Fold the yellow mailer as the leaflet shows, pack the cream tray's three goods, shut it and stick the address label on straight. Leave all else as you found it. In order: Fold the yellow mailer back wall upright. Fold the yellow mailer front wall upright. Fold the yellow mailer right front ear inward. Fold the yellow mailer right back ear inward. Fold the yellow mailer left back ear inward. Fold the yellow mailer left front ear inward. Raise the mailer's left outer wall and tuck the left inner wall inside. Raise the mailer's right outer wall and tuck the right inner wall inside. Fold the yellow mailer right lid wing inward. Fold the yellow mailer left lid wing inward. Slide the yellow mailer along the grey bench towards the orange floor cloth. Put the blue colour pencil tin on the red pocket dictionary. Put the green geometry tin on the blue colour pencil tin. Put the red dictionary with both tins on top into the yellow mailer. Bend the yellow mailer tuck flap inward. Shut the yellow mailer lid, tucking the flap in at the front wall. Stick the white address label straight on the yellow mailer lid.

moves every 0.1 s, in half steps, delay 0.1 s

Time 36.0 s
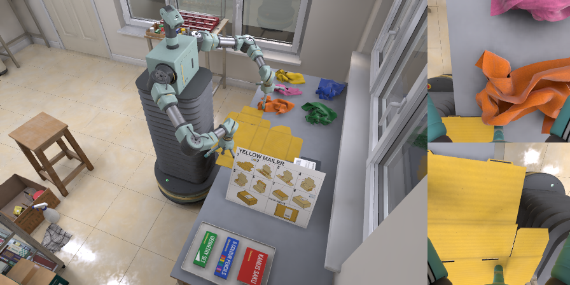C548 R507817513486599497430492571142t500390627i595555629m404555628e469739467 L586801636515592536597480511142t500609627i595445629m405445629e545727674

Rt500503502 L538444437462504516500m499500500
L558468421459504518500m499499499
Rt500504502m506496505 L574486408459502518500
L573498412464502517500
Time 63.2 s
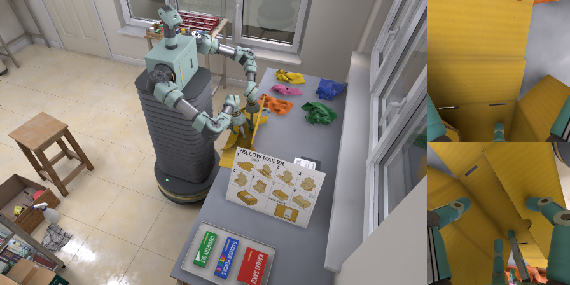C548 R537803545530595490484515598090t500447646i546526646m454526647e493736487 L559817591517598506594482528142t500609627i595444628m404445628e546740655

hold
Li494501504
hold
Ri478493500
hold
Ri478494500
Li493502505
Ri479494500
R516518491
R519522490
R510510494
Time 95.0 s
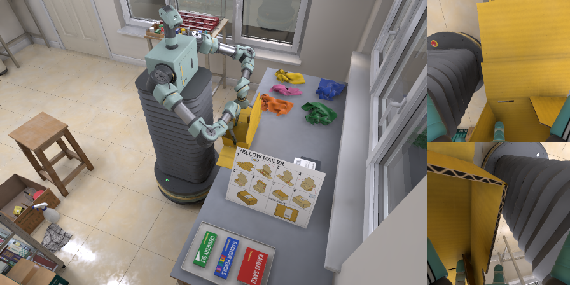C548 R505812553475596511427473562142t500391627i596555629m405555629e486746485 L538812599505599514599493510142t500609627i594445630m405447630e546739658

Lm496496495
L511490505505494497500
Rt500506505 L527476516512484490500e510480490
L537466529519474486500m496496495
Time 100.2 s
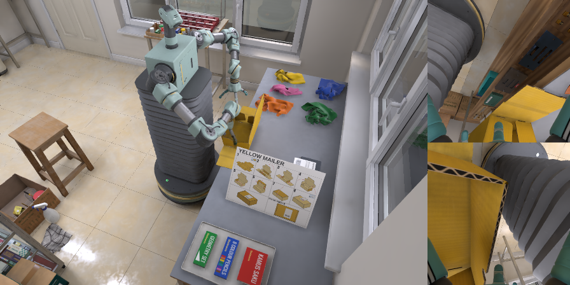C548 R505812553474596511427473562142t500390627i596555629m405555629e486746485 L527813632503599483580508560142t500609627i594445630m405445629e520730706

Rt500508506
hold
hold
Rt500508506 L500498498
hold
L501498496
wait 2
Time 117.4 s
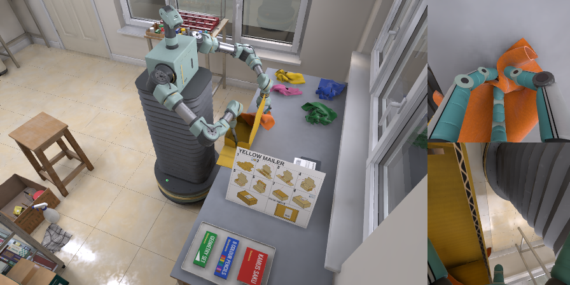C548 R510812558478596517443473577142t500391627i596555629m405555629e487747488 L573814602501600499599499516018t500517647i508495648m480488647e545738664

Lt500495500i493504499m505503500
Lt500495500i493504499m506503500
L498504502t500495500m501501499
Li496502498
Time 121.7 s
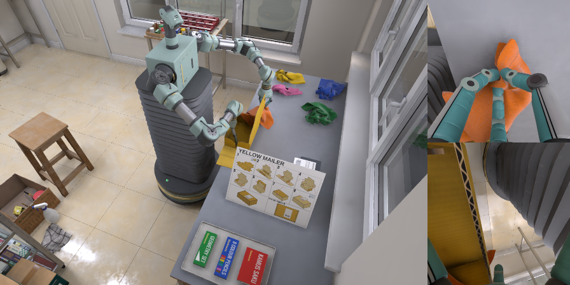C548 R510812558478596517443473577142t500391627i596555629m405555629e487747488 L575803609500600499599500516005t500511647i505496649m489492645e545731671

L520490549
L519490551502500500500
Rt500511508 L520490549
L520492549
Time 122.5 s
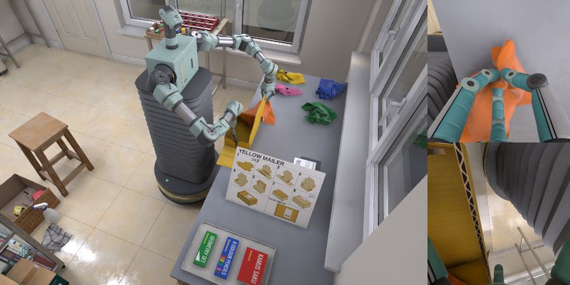C548 R510812558479596517442473577142t500391628i596555629m405555629e487747488 L580800621500600499599501516005t500511646i504495649m489492645e542728679

hold
hold
hold
L503500513
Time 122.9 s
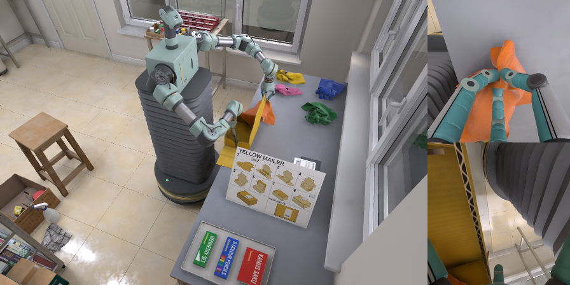C548 R510812558478596517442473577142t500391627i596555629m405555629e487747488 L580800621500600498599501516005t500511646i504495649m489492645e542728680

L489486512500500500500
L474470509498500502500
L458456505495500503500
L451448501493500503500
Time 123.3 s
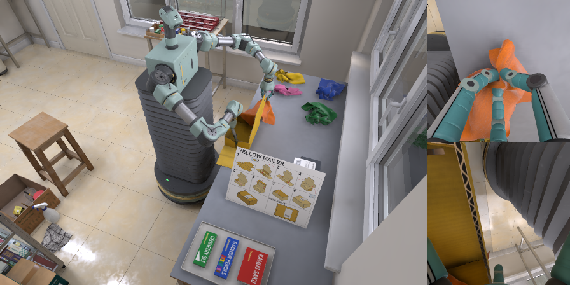C548 R510812558478596517442473577142t500391627i596555629m405555629e487747488 L578798621499600497599501516005t500511646i504495649m489492645e542727681

L446444496491500504500
L442440491489500504500
L445436482489500506500
L446432474489500506500
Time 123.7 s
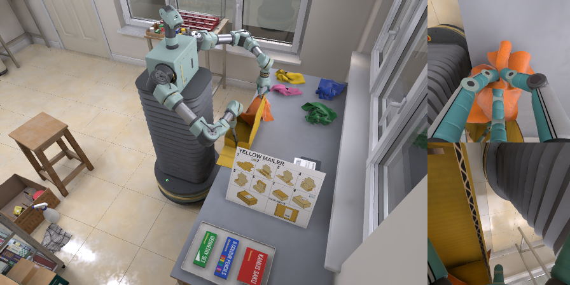C548 R510812558478596517443473577142t500391627i596555629m405555629e487747488 L571790621498600492599504516005t500511646i504495649m489492645e540723687

L450426465489500506500
L453424461489500506500
L454422457489502506500
L455424455486502507500
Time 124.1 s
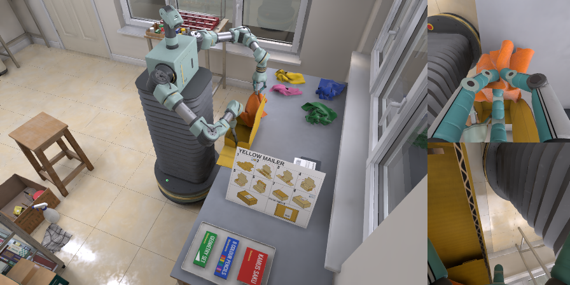C548 R510812558478596517443473578142t500391627i596555629m405555629e487747488 L563780617495599486598507516004t500511646i504495649m489492645e539719689

L456428449486500507500
L459432444486500507500
L461440436486500507500
L464444429487500505500
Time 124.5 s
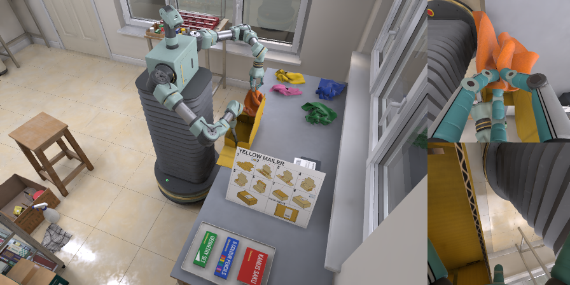C548 R510812558478596517443473577142t500391627i596555629m405555629e487747488 L556769609492597479598511515004t500511646i504495649m489492645e540714688

L468450423487500505500
L469454419487500505500
L471458418487500505500
L471460418487500505500
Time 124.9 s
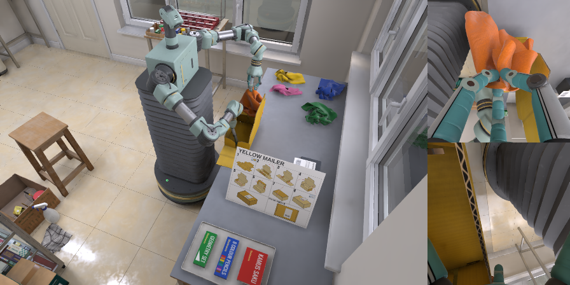C548 R510812558478596517443473577142t500391627i596555629m405555629e487747488 L551761598490595472598515514004t500511646i504495649m489492645e544712682

L472466420489500506500
L474472423489500506500
L475480425489500506500
L479486428489500504500
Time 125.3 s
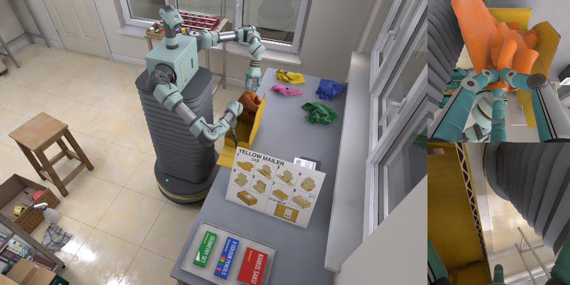C548 R510812558478596517443473577142t500391627i596555629m405555629e487747488 L547755586487593466597518513004t500511646i504495649m489492645e548711674

L479490430491500504500
L480494432491500502500
L480496434491500502500
L482496441491500502500
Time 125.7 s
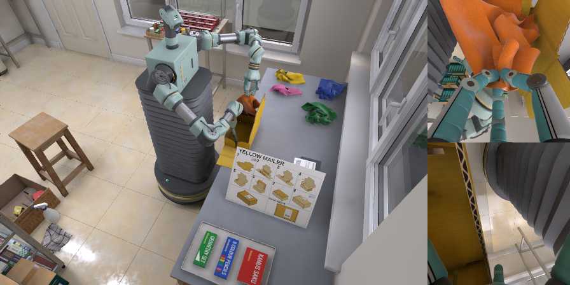C548 R510812558478596517443473577142t500391627i596555629m405555629e487747488 L544754575485591461597521512004t500511646i504495649m489492645e551712666

L487498456
hold
hold
hold
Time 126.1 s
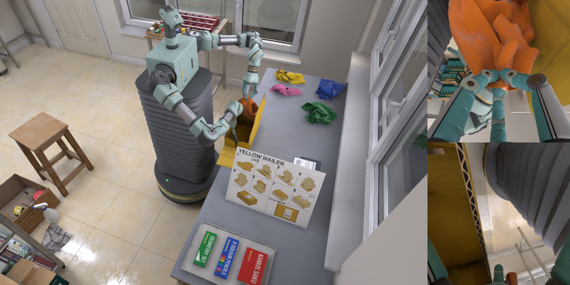C548 R510812558478596517443473577142t500391627i596555629m405555629e487747488 L542753567484589458597522511004t500511646i504495649m489492645e552713661

hold
Rt500511508
hold
hold
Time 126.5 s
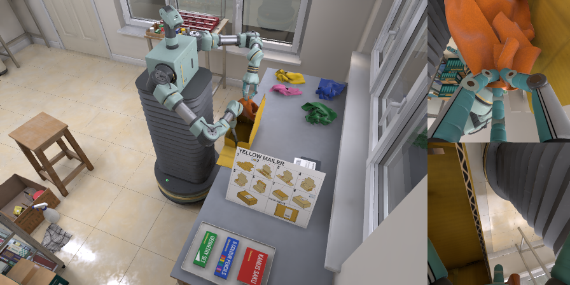C548 R510812558478596517443473577142t500391627i596555629m405555629e487747488 L542753567484589457597522511004t500511646i504495649m489492645e552713660

hold
Rm499501499
L501488504502500500500
L503470515
L507448526504500499500
L509432535504500499500
L510424539507500497500
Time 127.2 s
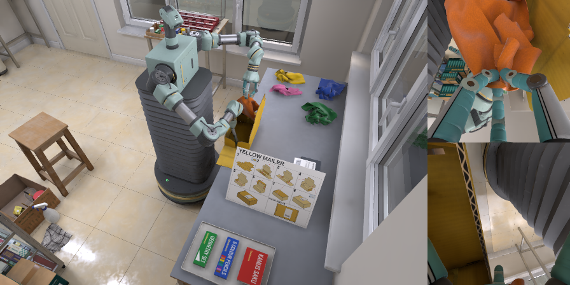C548 R510812558479596517443473577142t500391627i596555629m404556628e487747488 L542750569484590458597522511004t500511646i504495649m489492645e552711662

Rt500510508 L512424546509500498500
L517432555509500498500
L523444564511500496500
L527458573513500495500
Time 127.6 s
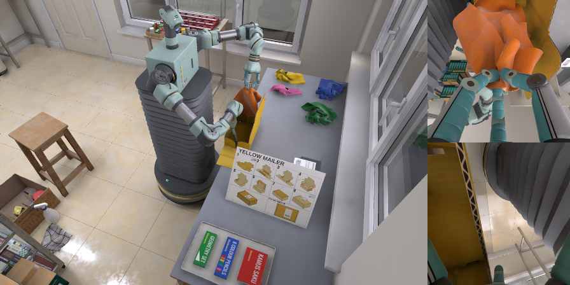C548 R510812558478596517443473577142t500391627i596555629m404556628e487747488 L544739576486591462597521512004t500511646i504495649m489492645e551701666

L532472579516502493500
Rt500511508 L533484581518502494500
L535490581518500494500
L535492581518500494500
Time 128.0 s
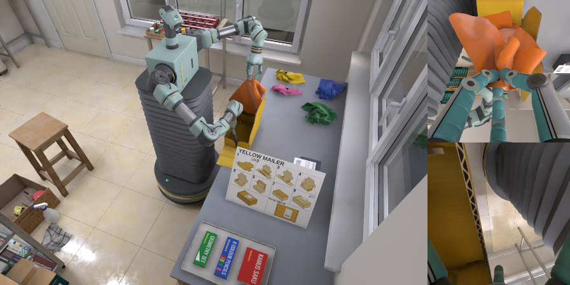C548 R510812558478596517443473577142t500391627i596555629m404556628e487747488 L549734588488594468598517513004t500511646i504495649m489492645e548696674

L535492581518500494500
Rm501499501 L537490584518500494500
L536492586518500494500
L535492581518500494500
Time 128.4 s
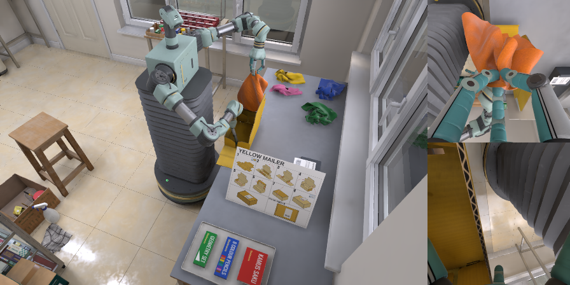C548 R510812558478596517443473577142t500391627i596555629m404556628e487747488 L554733602491597477598512514004t500511646i504495649m489492645e544693681

L531492574516500493500
L524494557513500495500
Rm499500500 L515494534
hold
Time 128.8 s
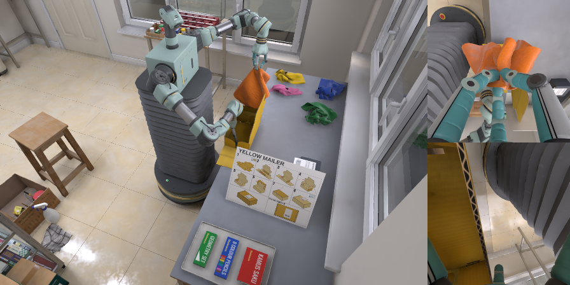C548 R510812558478596517443473577142t500391627i596555629m405555629e487747488 L559732614495599485599508515004t500511646i504495649m489492645e541691687

hold
hold
hold
Rm501499500
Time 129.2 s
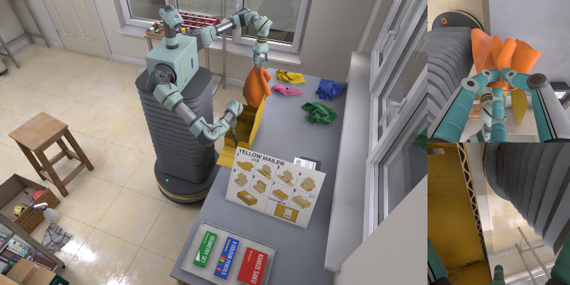C548 R510812558478596517443473577142t500391627i596555629m404556628e487747488 L560732617495599487599507516004t500511646i504495649m489492645e540691688

hold
hold
hold
Rm498500498
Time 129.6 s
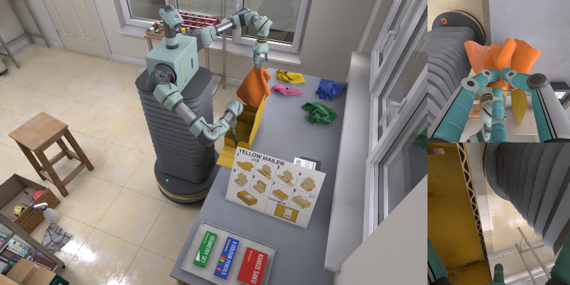C548 R510812558478596517443473577142t500391627i596555629m406554630e487747488 L560732617495599487599507516004t500511646i504495649m489492645e540691688

Rm497501497
hold
Rm496502496
Rm495502496
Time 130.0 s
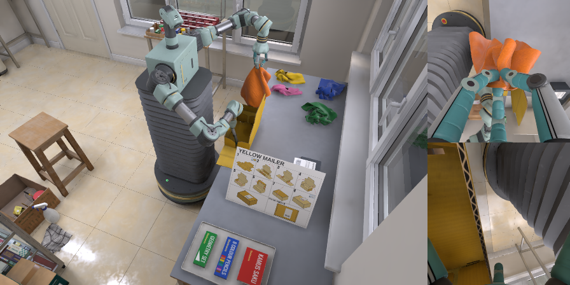C548 R510812558478596517442473577142t500391627i596555629m407553631e487747488 L560732617495599487599507516004t500511646i504495649m489492645e540691688

Rm495503495
hold
Rm497502497
hold
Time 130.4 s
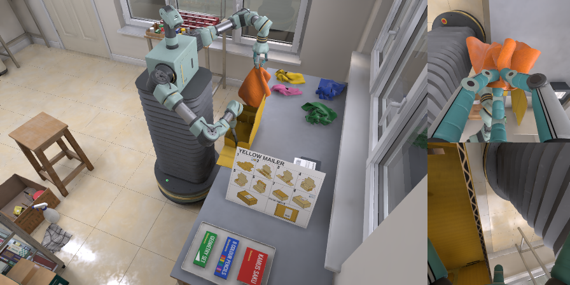C548 R510812558479596517442473577142t500391627i596555629m405555629e487747488 L560732617495599487599507516004t500511646i504495649m489492645e540691688

hold
hold
hold
Rm500500499
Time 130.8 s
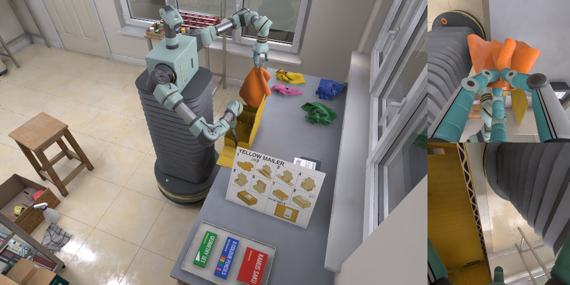C548 R510812558478596517442473577142t500391627i596555629m402556626e487747488 L560732617495599487599507516004t500511646i504495649m489492645e540691688

Rm500499500
Rm500499500
hold
Rm498501498
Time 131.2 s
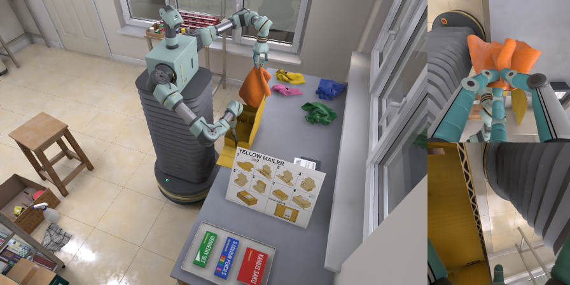C548 R510812558478596517443473577142t500391627i596555629m405555629e487747488 L560732617495599487599507516004t500511646i504495649m489492645e540691688

hold
hold
hold
hold
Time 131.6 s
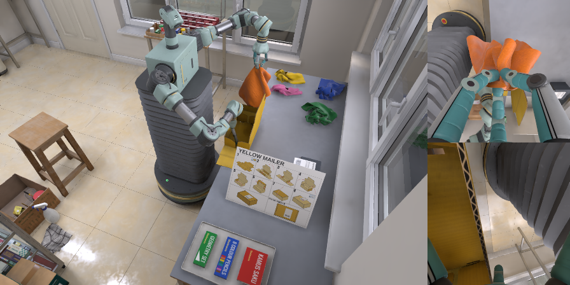C548 R510812558478596517443473577142t500391627i596555629m404555628e487747488 L560732617495599487599507516004t500511646i504495649m489492645e540691688

Rm499501498 L513506517
L526514539
L540524560
L548530572
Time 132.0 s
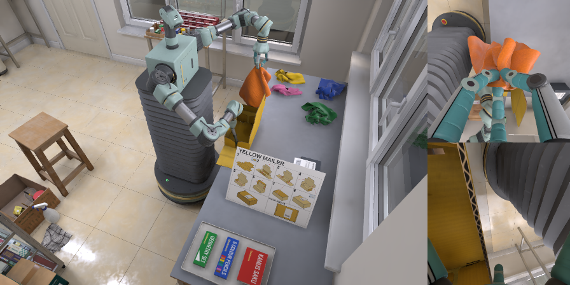C548 R510812558479596517442473577142t500391627i596555629m406554630e487747488 L562733619495599487599507516004t500511646i504495649m489492645e540692689

Rm496502496 L552534579
L552534579
Rm495503495 L552536579
Rm495503495 L551540575500500500500
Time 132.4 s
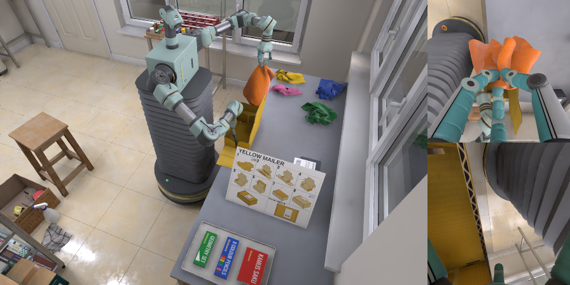C548 R510812558478596517443473577142t500391627i596555629m406554630e487747488 L569738630495599487599507516004t500511646i504495649m489492645e536696695

L548548570
Rm496502496 L547554564498500502500
L545560557496500501500
Rm497501497 L542564550493500503500
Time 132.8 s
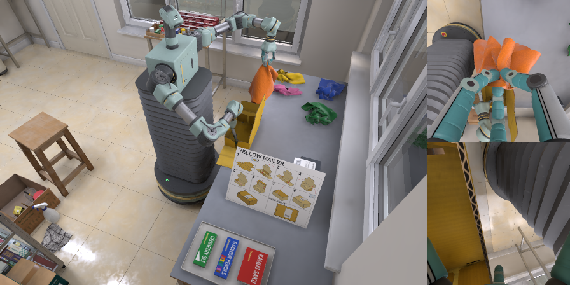C548 R510812558478596517443473577142t500391627i596555629m404556628e487747488 L577745642494599486599508515004t500511646i504495649m489492645e533701699

L541568546493500503500
Rm498500498 L540570542493500503500
L540572542493500503500
Rm499500499 L538570541492500500500
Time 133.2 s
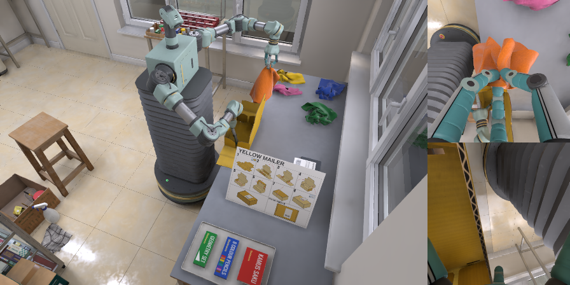C548 R510812558478596517443473577142t500391627i596555629m403556627e487747488 L584756650493598483598510515004t500511646i504495649m489492645e532706701

Rt500511509 L535566538494500501500
L530554533494500501500
L520536521
Rm499500499
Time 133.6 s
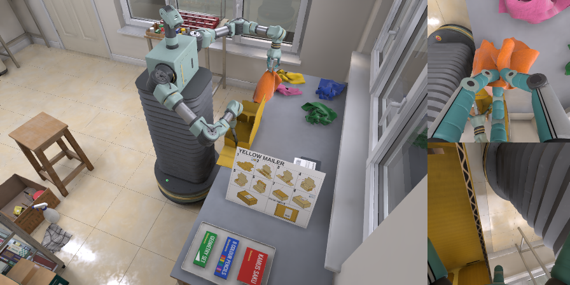C548 R510812558478596517443473577142t500391627i596555629m404555628e487747488 L589766656492597479598512515004t500511646i504495649m489492645e532711700

Rm501500500 L503506503
hold
hold
Rm498501499
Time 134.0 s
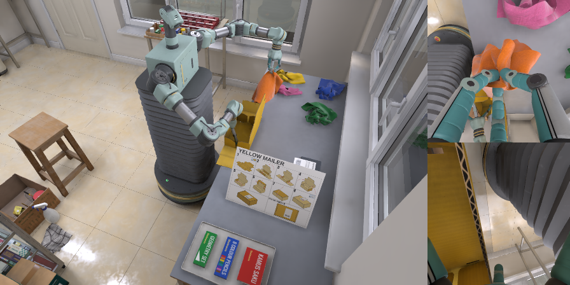C548 R510812558478596517443473577142t500390627i596555629m406554630e487747488 L591769658491597478598512514004t500511646i504495649m489492645e532713700

hold
Rt500512509
L500496498
L502494502
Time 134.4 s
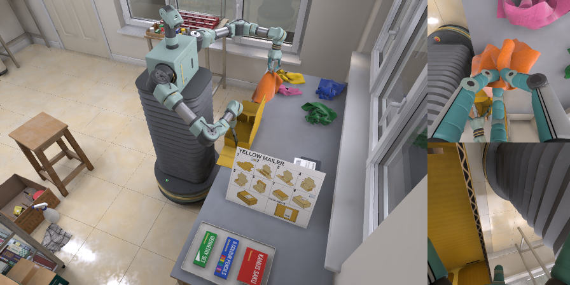C548 R510812558478596517443473577142t500390627i596555629m404556628e487747488 L591769658492597478598512514004t500511646i504495649m489492645e532713700

L503492507
Rt500513509 L504490509
L506490511
Rm501499500 L506488511
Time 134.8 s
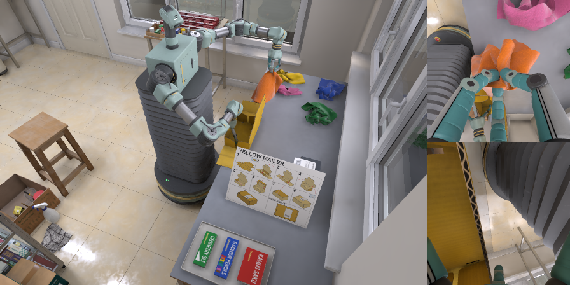C548 R510812558478596517443473577142t500391627i596555629m404556629e487747488 L591768659491597478598512514004t500511646i504495649m489492645e532712700

L504490511
L504490511
Rm499500499 L504490511
Rm498501498 L506490511
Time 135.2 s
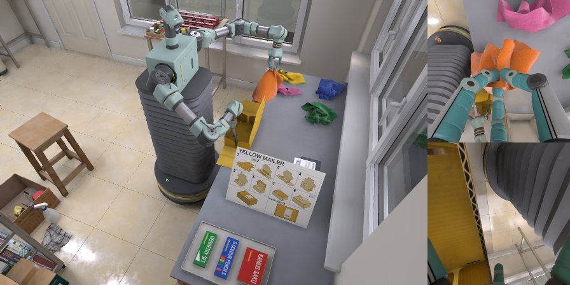C548 R510812558479596517443473577142t500391627i596555629m407554630e487747488 L592767661492597478598512514004t500511646i504495649m489492645e532712700

Rm497501497 L506488511
L504490511
Rm497501497 L504488511
Rm496502496 L504490511
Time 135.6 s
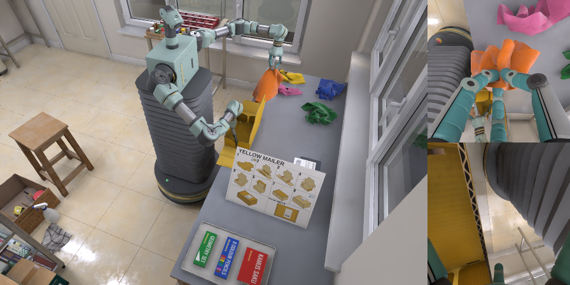C548 R510812558479596517442473577142t500391627i596555629m407554630e487747488 L593766663491597478598512514004t500511646i504495649m489492645e532711700

L505488513
Rm495502495 L506490511
Rm495502495 L506488511
Rm495503495 L506488511
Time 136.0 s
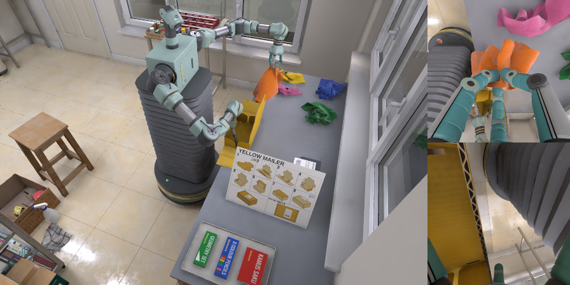C548 R510812558479596517442473577142t500391627i596555629m406554630e487747488 L593765665491597478598512514004t500511646i504495649m489492645e532711700

Rt500512509 L503488513
Rm495503495 L503490513
L503490513
L505488513
